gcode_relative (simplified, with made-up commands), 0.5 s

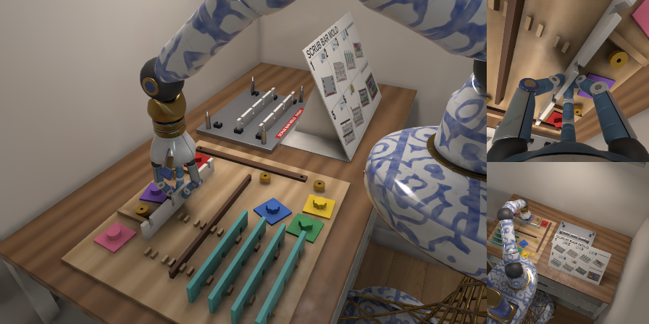R 569 215 40, 0 1 -100, 100 4 0, 2, tips 0 -13 145, 4 5 145, -6 5 144. Base. Camera 170 639 522, 40 -70 -59, -87 -48 -2

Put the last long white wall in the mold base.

G91 G1 X3.8 Y-15.4 Z29.8 A0.0 B0.0 C0.0 S28.9
